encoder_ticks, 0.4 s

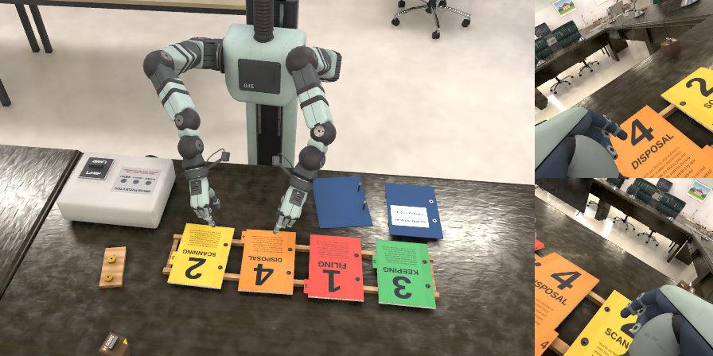R joints 116 13 54 71 32 -9 -15, 661 -18 126, -2 37 -93, 100 5 -1, 36, tips 13 6 105, 13 72 105, 5 37 62, -8 34 56. L joints 128 -13 -30 79 -44 -2 35, 654 158 129, 2 -37 -93, -100 -5 0, 36, tips 13 -6 104, 13 -72 105, 5 -37 62, -8 -34 55. Torso joints 593. Base. Camera 1517 297 1170, -69 -14 -71, -19 98 0
3364,2191,2659,2855,2416,1950,1875,36,13,6,105,13,72,105,5,37,62,-8,34,56,3500,1904,1707,2948,1542,2022,2447,36,13,-6,104,13,-72,105,5,-37,62,-8,-34,55,593,0,0,2048

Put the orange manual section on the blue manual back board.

3369,2197,2660,2867,2417,1955,1877,37,13,5,105,13,73,105,5,37,62,-9,34,56,3507,1899,1706,2958,1541,2026,2445,36,13,-6,104,13,-72,105,6,-37,62,-9,-34,56,593,50,31,2090
